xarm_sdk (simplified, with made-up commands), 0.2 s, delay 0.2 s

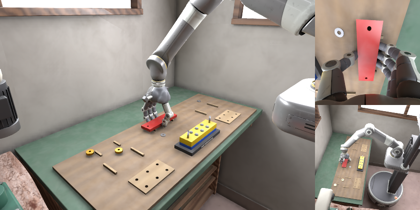R 661 85 38, 0 0 -100, 100 9 0, 50, tips 0 -37 175, 30 36 178, 0 36 178, -30 36 177. Base. Camera -1 708 516, 67 -62 -40, -68 -73 0
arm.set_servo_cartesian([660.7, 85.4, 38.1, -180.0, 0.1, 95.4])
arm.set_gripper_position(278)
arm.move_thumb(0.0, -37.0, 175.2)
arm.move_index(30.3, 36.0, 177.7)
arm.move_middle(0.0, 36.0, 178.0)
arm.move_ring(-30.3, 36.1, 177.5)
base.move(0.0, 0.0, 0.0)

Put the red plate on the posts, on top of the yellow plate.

arm.set_servo_cartesian([642.2, 84.1, 91.4, -179.9, 0.1, 95.5])
arm.set_gripper_position(194)
arm.move_thumb(0.0, -5.2, 164.2)
arm.move_index(30.3, 18.1, 173.7)
arm.move_middle(0.0, 18.2, 174.0)
arm.move_ring(-30.3, 18.2, 173.5)
